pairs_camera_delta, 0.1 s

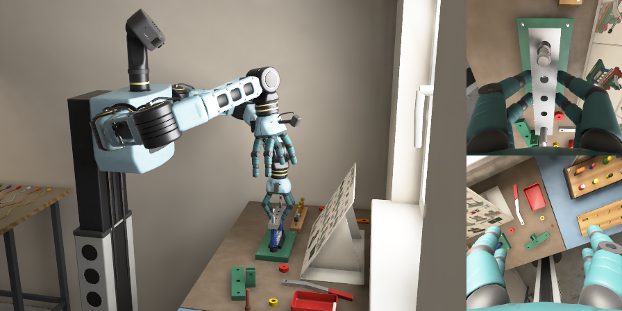R 109 26 1377, 16 97 16, -57 22 -79, 112, tips 19 -66 131, 19 66 131, -19 66 131, -19 -66 131. L 155 201 1841, 1 97 26, 97 6 -24, 26, tips 19 21 130, 19 -21 131, -19 -21 130, -19 21 131. Base. Camera 1581, -2 -96 -26

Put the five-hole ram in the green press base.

R: position x=+0 y=+0 z=+0 thumb thumb_x=+0 thumb_y=+0 thumb_z=+0 index index_x=+0 index_y=+0 index_z=+0 middle middle_x=+0 middle_y=+0 middle_z=+0 ring ring_x=+0 ring_y=+0 ring_z=+0 | L: position x=-1 y=+8 z=+3 rotation rx=-0.1 ry=+0.0 rz=-0.2 grip=-15 thumb thumb_x=+0 thumb_y=-18 thumb_z=-6 index index_x=+0 index_y=+30 index_z=-14 middle middle_x=+0 middle_y=+29 middle_z=-14 ring ring_x=+0 ring_y=-29 ring_z=-13 | base forward=+0 left=+0 turn_left=+0.0
